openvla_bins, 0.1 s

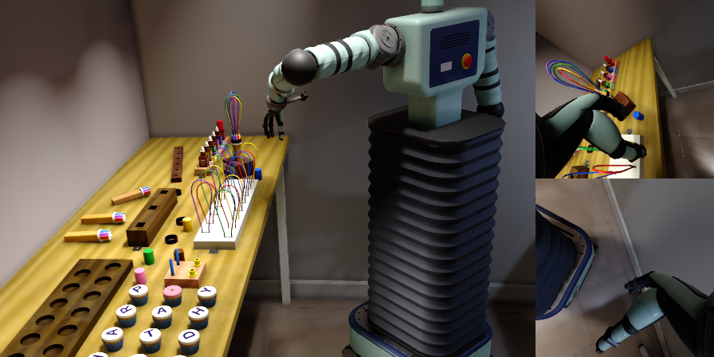R 778 141 2294, 25 89 -38, -12 42 90, 81, tips 13 -10 103, 18 89 104, 3 90 105. L 25 -140 1914, 12 95 29, 51 19 -84, 53, tips 13 -6 105, 20 -72 106, 5 -72 105. Base. Camera 1588, -6 -93 -37

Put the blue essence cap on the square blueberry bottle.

128 128 128 128 128 128 255 128 128 128 128 128 128 128 128 128 119 133 142 125 103 116 166 128 128 128 128 128 128 128 128 128 128 128 128
